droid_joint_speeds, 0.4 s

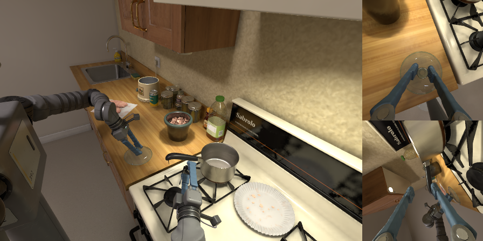R joints 28 55 -22 102 -64 52 -150, 589 -212 175, 45 89 -7, -30 8 -95, 50. L joints 71 40 -71 132 96 -114 -77, 474 96 68, 43 -15 -89, -32 -95 0, 26. Camera 355 -624 704, 36 75 -55, 91 -42 2

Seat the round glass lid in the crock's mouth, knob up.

[0.00, 0.00, 0.00, 0.00, 0.00, 0.00, 0.00, 0.60, 0.01, 0.00, 0.00, 0.00, 0.01, 0.00, 0.00, 1.00]
